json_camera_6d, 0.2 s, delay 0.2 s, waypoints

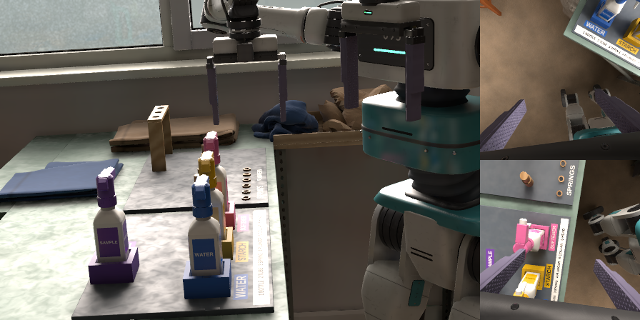R 20 -90 1650, 6 96 28, 100 -5 -5, 128. L 226 -85 1266, 6 96 27, -57 -19 80, 128. Base. Camera 610, -6 -96 -27
{"right": {"position": [0.020, -0.090, 1.650], "rotation": [0.036, -0.278, 0.960, 0.998, -0.047, -0.051], "gripper": 0.128}, "left": {"position": [0.226, -0.085, 1.266], "rotation": [-0.822, 0.204, -0.532, -0.566, -0.191, 0.802], "gripper": 0.128}, "base": [0.000, 0.000, 0.000]}

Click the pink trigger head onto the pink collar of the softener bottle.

{"done": true}
